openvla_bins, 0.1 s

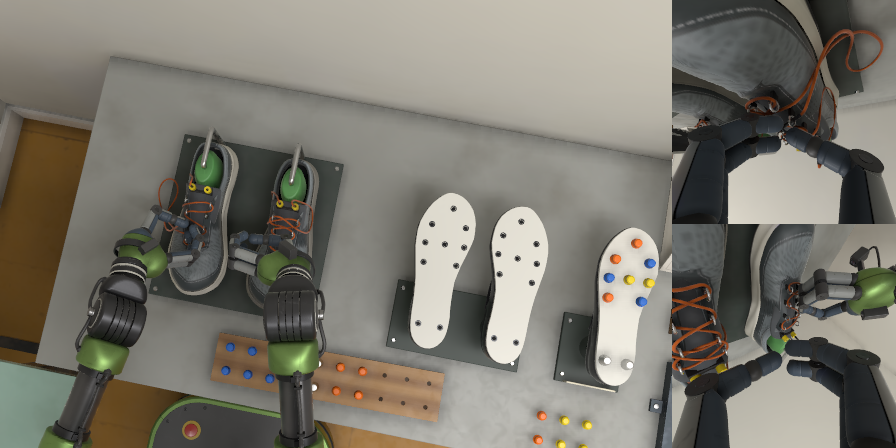R -156 24 1295, -64 -42 64, -76 23 -61, 3, tips 0 -11 130, 12 10 131, -12 9 131. L -262 3 1367, 59 -43 68, -61 -79 4, 3, tips 0 11 129, 12 -9 131, -12 -9 131. Base. Camera 1452, -1 -13 -99

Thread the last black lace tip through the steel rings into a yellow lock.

128 128 128 128 128 128 6 128 128 128 128 128 128 128 128 128 128 128 128 129 128 128 6 128 128 128 128 128 128 128 128 128 128 128 128
